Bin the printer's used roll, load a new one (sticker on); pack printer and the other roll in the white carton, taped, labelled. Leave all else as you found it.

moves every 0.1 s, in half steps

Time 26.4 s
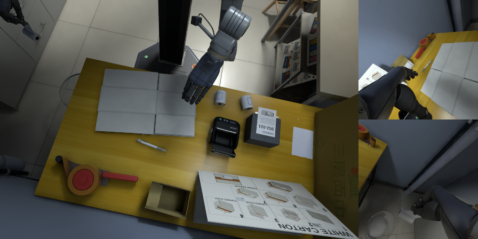C573 R362679398500600500442499419000t515544625i526547625m506550627r490543556l478542551e413682460 L524670335500600500559500581096t515512623i521394624m504394625r487393622l472396602e558687384

R479570517502502500500e559542453
R488582509e571544442
R496592504e577540442
R502596502500500502500e577532446
R502596502e572524454
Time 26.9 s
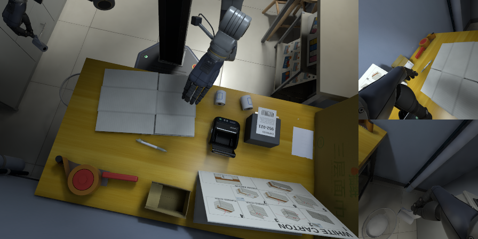C573 R359703400500600500441500419000t515544625i526547625m506550627r490543556l478542551e432693446 L524670335500600500559500581096t515512623i521394624m504394625r487393622l472396602e558687384

R502598502e562514463
R502598502e553508473
R502598502
R500596502
R500596502
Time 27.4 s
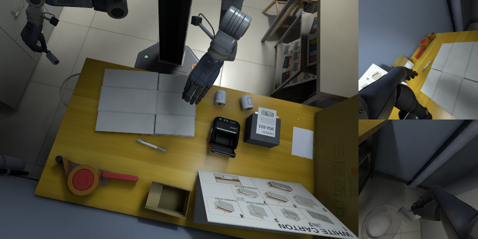C573 R359730401500600500441500419000t515544625i526547625m506550627r490543556l478542551e445695440 L525670335500600500559500581096t515512623i521394624m504394625r487393622l472396602e558687384

R502596502
R502596500
R500596500
R500596502
R500594502
